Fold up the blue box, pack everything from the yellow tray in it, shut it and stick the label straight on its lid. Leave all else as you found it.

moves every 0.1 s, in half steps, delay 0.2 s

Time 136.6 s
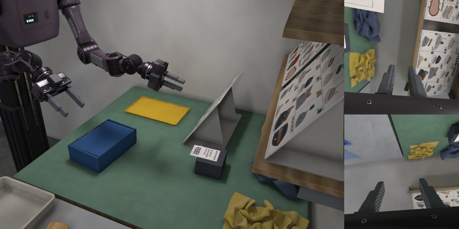C530 R425613449573555460549499587060e299610478 L513613502591524467523403492022e403611584

L501500503
R499500504 L501498504
hold
hold
hold
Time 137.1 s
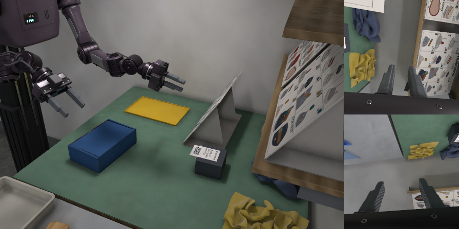C530 R426614449573555460549499587060e299610478 L513613502591524467523403492022e404611584

R499502502 L499502504
R499508502e504510495 L499508504e504508495
R499518504e505522497 L499518504e504520495
R499528504e504534499 L499528502e504530495
R499538504e503540499 L499538502e504536495
R499546504e501540496 L499546504e503540497
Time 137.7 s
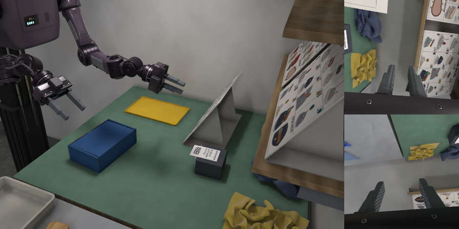C530 R426618449573555460549499587060e299614478 L513618502591524467523403492022e403616584

R499550504e499538496 L499550504e503540499
R499544504e501538496 L499544504e503538497
R499538504e503540499 L497540503e503538497
R499534504e506542500 L497534503e503536497
R499536502e504542499 L499536504e504536495
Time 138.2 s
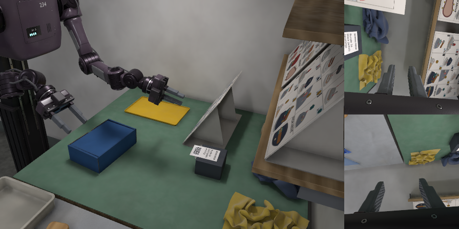C530 R426631449573556460549499587060e298624477 L513631502591524467523403492022e403627584

R499536502e506542500 L501536504e504536495
R499538504e504542499 L499538502e503536497
R499536504e504542501 L499536502e503536497
R499534504e506542502 L499534504e503536497
R499536504e504540499 L499536504e503536497
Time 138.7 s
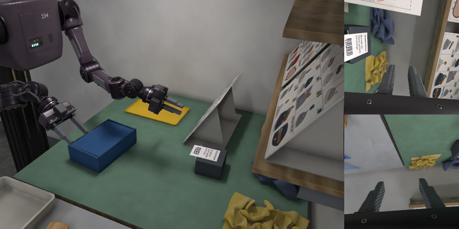C530 R426642449573556460549499587060e298635477 L513642502591524467523403492022e403638584

R499536502e504540499 L499536504e503536497
R497536501e504540499 L499536504e503536497
R499536502e504540499 L499536504e503536497
R499536504e504540499 L499536504e503536497
R499536504e504540499 L499536502e503536497
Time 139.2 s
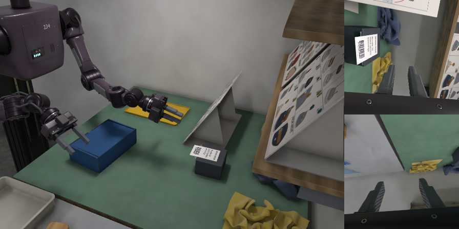C530 R426653449573556460549499587060e298646477 L513652502591524467523403492022e403648584

R499536504e504542499 L497536501e504536495
R499536502e504542499 L497536501e503538497
R499536502e506542502 L499536504e503538497
R499530504e508544503 L499530504e503536497
R499522504e509542505 L499522504e504532495
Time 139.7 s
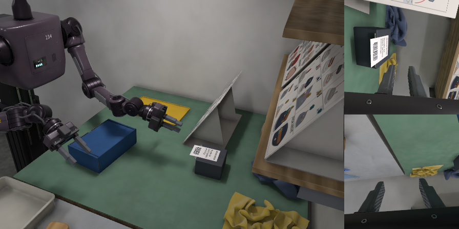C530 R426664449573556460549499587060e299657477 L513664502591524467523403492022e403659584

R497510501e508526503 L499510502e504518495
Re504508499
hold
R499500504
hold
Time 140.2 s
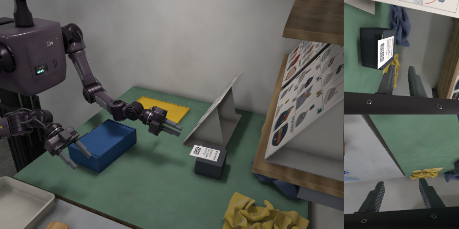C530 R426666449573555459549499587060e299662478 L513666502591524467523403492022e404664584

hold
L514540496
L533578490
L550584483500498500500
L560564478
L557534481
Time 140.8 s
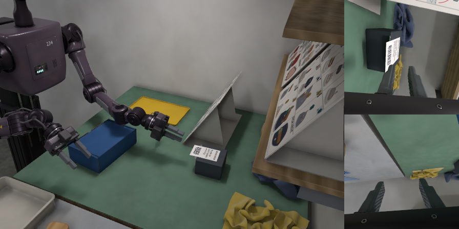C530 R426666449573555459549499587060e299662477 L519677500591524467523403492022e408660580

L547508486
L523498493
L506496502502500501500
hold
L499496504500500500478
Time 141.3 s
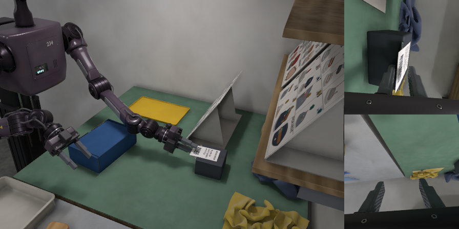C530 R426666449573556460549499587060e299662477 L530684495591525468523403491022e416651572

hold
hold
hold
hold
hold
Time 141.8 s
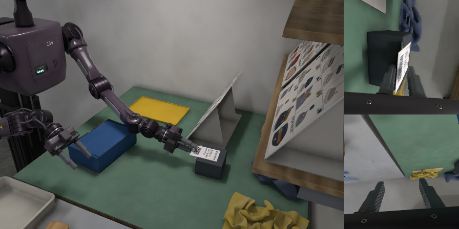C530 R426666449573556460549499587060e299662477 L530683495591524468523403491001e416651572

L499498504
L499488504
L496472505
L482450509
L463434515
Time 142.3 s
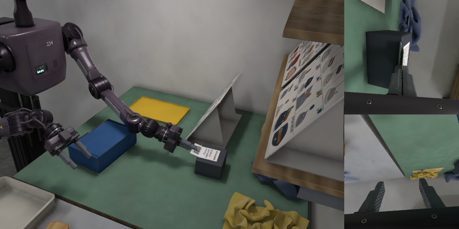C530 R426666449573556460549499587060e299662477 L531681495591525468523403491000e415652573

L453432520
L449442525
L444460530
L440476535
L450486530
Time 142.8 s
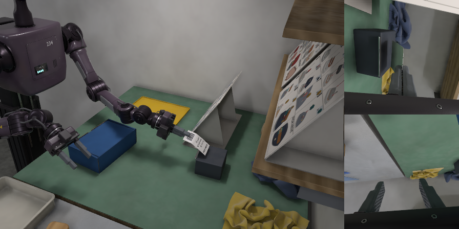C530 R426666449573555460549499587060e299662477 L519666500591525468523403491000e407662583

L465492522
L484496511
L496498505
hold
hold
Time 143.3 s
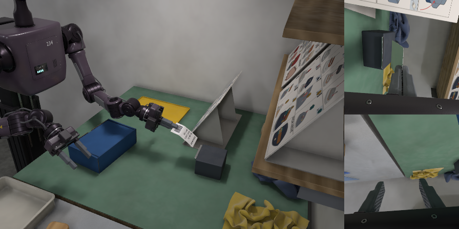C530 R426666449573555460549499587060e299662477 L510664505591525468523403491000e402666588

hold
hold
hold
L499498504
hold
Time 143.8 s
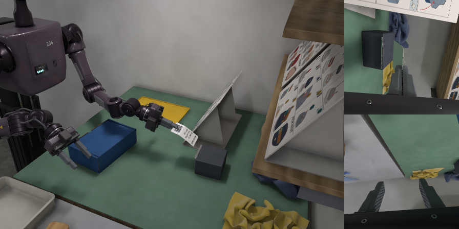C530 R426666449573556460549499587060e299662477 L510663505591525468523403491000e402666588

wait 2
R499492502e504496501 L499494504e496494494
R499482502e504486501 L499484504e496484494
R499472502e504476499 L497472501e499474497
R499464504e504468499 L497462501e503464499
R499454504e506464502 L499454502e503458499
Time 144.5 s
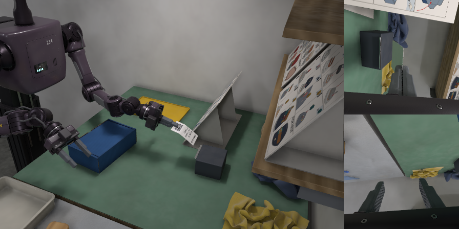C530 R426662449573555459549499587060e300659478 L510659505591525468523403491000e402663588

R499446504e511466506 L499448504e503456497
R499452502e507464504 L499452504e503458499
R499456502e506462502 L499454502e503458499
R499458502e504462499 L499456502e501458498
R499460502e503460499 L499460504e501460498
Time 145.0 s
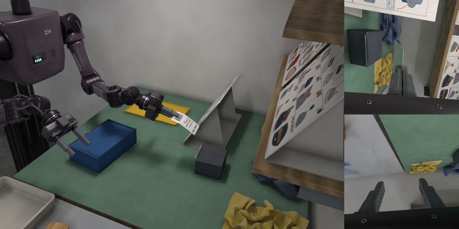C530 R426649449573555460549499587060e300649479 L510646505591525468523403491000e402651588

R497460503e503460499 L499460504e500460500
R497456503e504462499 L499458504e503460499
R499458504e504462499 L499458502e503460499
R499462504e503460499 L499462502e501460498
R499460502e503460499 L499460504e501460498
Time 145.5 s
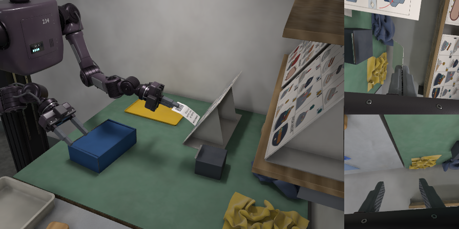C530 R426639449573555459549499587060e300637479 L510636505591525468523403491000e402640588

R499456502e504460499 L499458504e501458498
R499458504e504460499 L499456504e503458499
R499460504e503462499 L497458503e503458499
R499458504e504462499 L497458501e503458499
R499456502e504462499 L499458502e501458498
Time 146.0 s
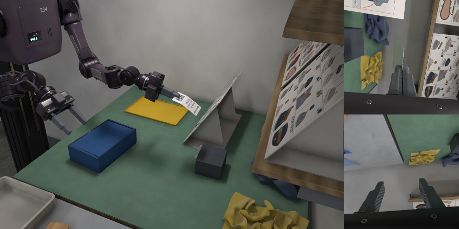C530 R426628449573556460549499587060e300626479 L510625505591525468523403491000e402629588

R499458502e503460499 L499460504e501458498
R499458504e503460499 L499458504e501458498
R499460504e503460499 L499458504e503458499
R499466504e499456496 L499464504e501458498
R497476503e496462492 L499478504e500466500
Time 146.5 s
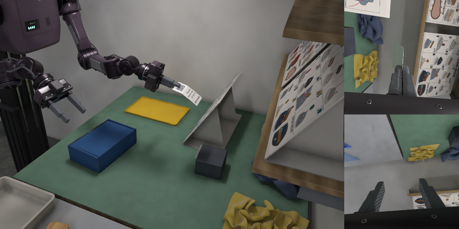C530 R426616449573555460549499587060e300615479 L510613505591525468523403491000e402617588

R497488501e500480494 L499490502e501482498
R499496502e505498497 L499496502
Re506504500
hold
hold
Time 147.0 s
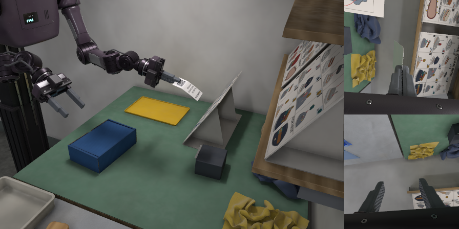C530 R426614449573556460549499587060e299609478 L510611505591525468523403491000e402613588

R497504508499498502460 L492500506
R496536524508490509460 L461520510500502500500
R497570541515482518460 L430542515500504500500
R496584549516480520500 L417550517500506500500
R498586550518478521500 L415550516498506499500
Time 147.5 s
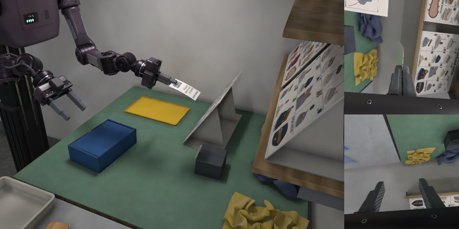C530 R426622453571562468543498590060e301612484 L502616507591525466523403491000e396616592

R499586548518478521460 L415552514498504499500
R499586548518478521464 L415552514500504500500
R497588547520476521500 L415552514500506500500
R497586547521476520500 L417552515500506500500
R498586550519478519500 L417552517500504500500
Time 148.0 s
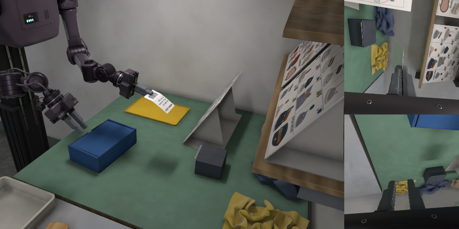C530 R425649467560580498522486597013e311617491 L476632511589525461523403490000e381620604

R497582547517478518500 L415550516500504500500
R496566539516482514500 L415552514500504500500
R497548528511486510500 L415552514500506500500
R497524516504492506500 L415552514500506500500
R498504506 L417552515500504500500
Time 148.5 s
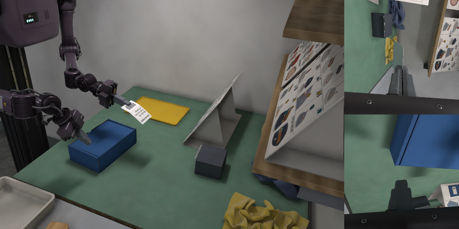C530 R425667477548586518509475596000e320618489 L455645514587525457522403489000e369620614

L417552517500504500500
L415552516500506500500
L417550515500506500500
L424548513500504500500
L438538509
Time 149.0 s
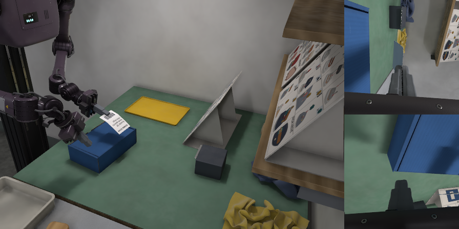C530 R425668477547586519508475596000e320618489 L432660517585525453522403488000e359618619

L458524507500502500500
L479512506
L494504504
hold
hold
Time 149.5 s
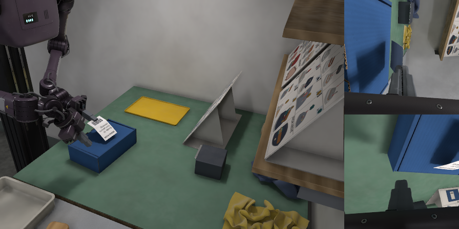C530 R425668477547586518508475596000e320618489 L422666519584525452522403487000e355617619

R521508539 L502524501500498500500
R542518575 L503546499500496500500
R551522588 L503544499
R551520587 L499532504
R549520588500502500500 L496522505
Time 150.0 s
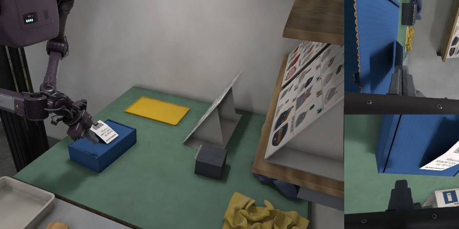C530 R434672492547586519508475596000e323619493 L422675518585525453522403487000e355617614

R542522582 L497512503
R525534551501500498500 L497504501
R508544515
R498538499
R498522499 L497498501500500500514
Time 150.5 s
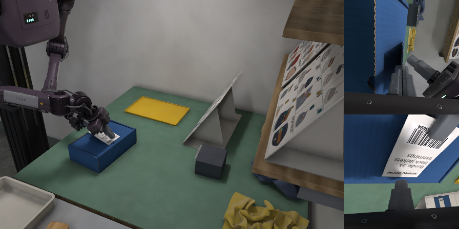C530 R442680506547586519508474596000e329620495 L422677519585525453522403487000e355617613

R498516499
hold
hold
L499500502
L484500510
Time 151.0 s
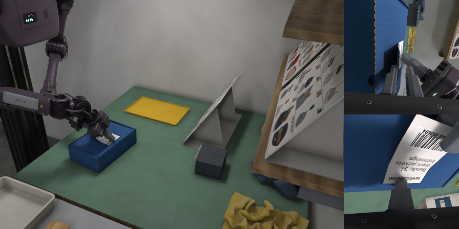C530 R442682506548585519508474596000e329620494 L421677519585525453522403487014e355617613

L466500520
L458496526
R498512499 L463492530
R497498501 L493480553
R495484503 L525468576
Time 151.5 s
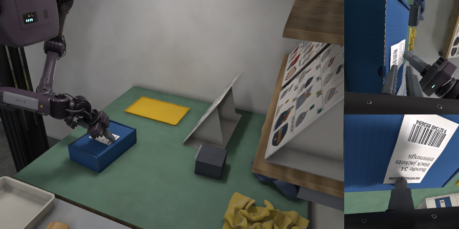C530 R442682505548585519508474596000e329620494 L413676524585525453522403487014e351616618

R479486512 L545466587
R465498522 L552470585
R471514518 L557476582
R488522504 L560480579
R499518497 L565484576
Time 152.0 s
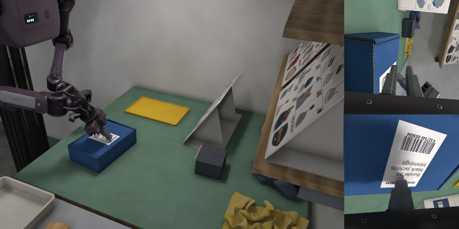C530 R437681509547586519508474596000e324620495 L425669546584526453522403487014e357610640

R499510497 L568486575
R499496497 L570486576
R496484501 L561486569
R480486510 L534488543
R462498519 L506494515
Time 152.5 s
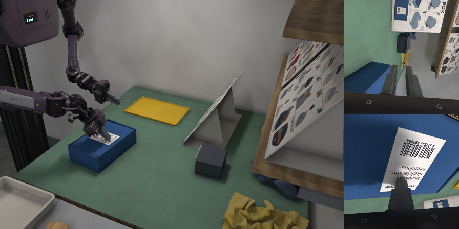C530 R437681509547586519508474596000e323620495 L444665567584526453522403487014e367602656

R468514513
R488522504
R501516498
R501510498
R500496500
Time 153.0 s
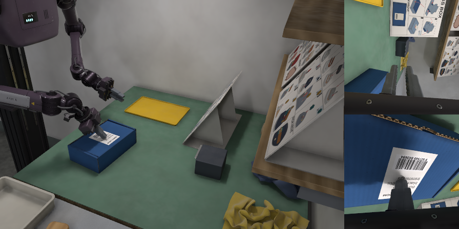C530 R431682511548586519508474596000e319619495 L444664569585525453522403487014e367601657

R497482501
R482484511
R464498520
R470514515
R488522504
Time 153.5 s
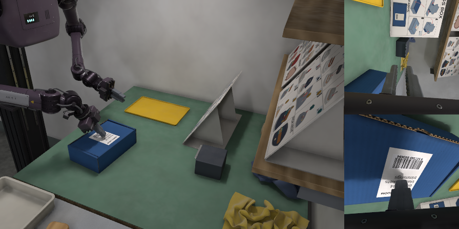C530 R428680514547586519508474596000e314619496 L445664569585526453522403487014e367601657

R499516497
R501508498
R501496498 L503500499
R496482499
R480484510
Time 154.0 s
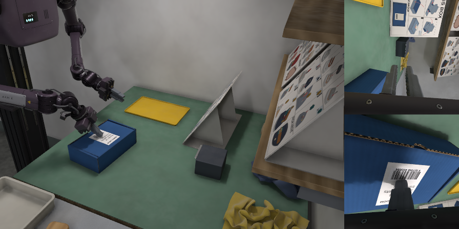C530 R427681514547586519508474596000e314619495 L445664569585526453522403487014e367601657

R464498520
R472514516
R490522505
R498516499
R499510497
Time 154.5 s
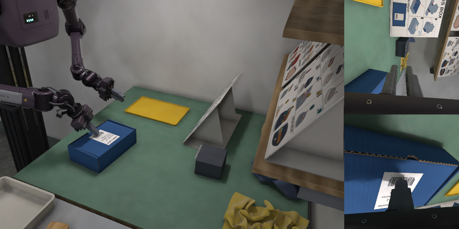C530 R422682517548586519508474596000e309618495 L444664569585525453522403487014e367601657

hold
hold
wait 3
L499500496
hold
hold
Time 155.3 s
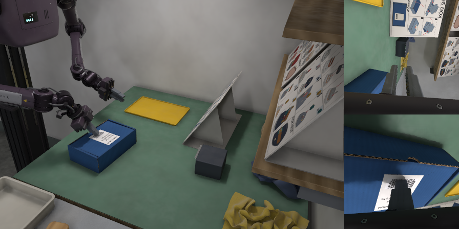C530 R422682517548586519508474596000e309617495 L445664568585525453522403488014e367601657

hold
R499486497 L500500500500500500536
R497462491499502502540
R483446463495510503540 L498498499
R465446429490518505540
R463454408486522504540
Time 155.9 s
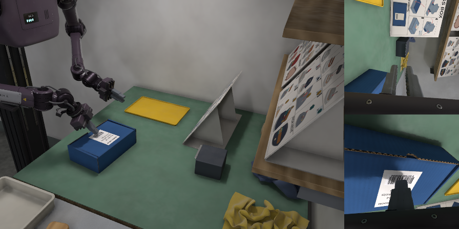C530 R420676513547587516512476596000e306617495 L445664568585526453522403488014e367601657

R473464398486522504540
R487476392486522504534
R499482390486524504500
R501486389486524504500
R501486391486522504500
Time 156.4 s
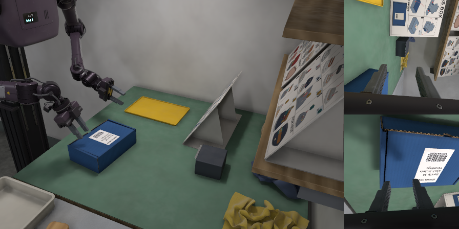C530 R415667489545589497531488594050e302615492 L445664568585525453522403487050e367601657

R499486390485522501500e511496466
R498486398485522499500e511494461
R497490438492514499500e508496475
R499496478
R498498499
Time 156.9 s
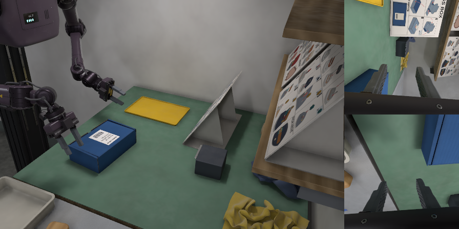C530 R415664460541588477550500587051e305614486 L445664568585525453522403487050e367601657

hold
hold
hold
hold
hold
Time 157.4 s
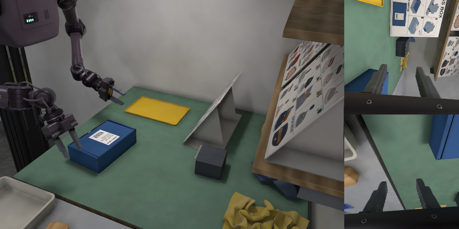C530 R415663459541588476550500586051e304614485 L445664568585525453522403487050e367601657

hold
hold
hold
hold
hold
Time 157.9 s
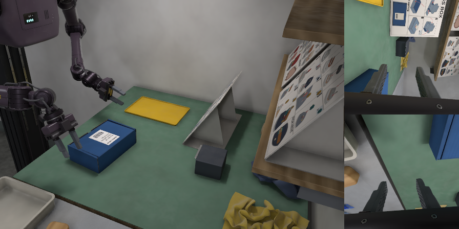C530 R415663459541588476550500586051e304614485 L445664568585525453522403487050e367601657

hold
hold
hold
hold
hold
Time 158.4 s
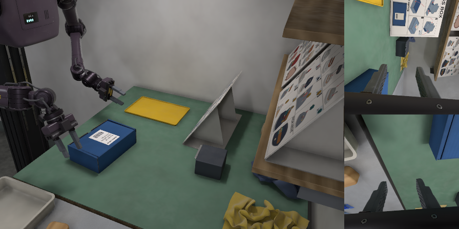C530 R415663459541588476550500586051e304614485 L445664568585525453522403487050e367601657

done
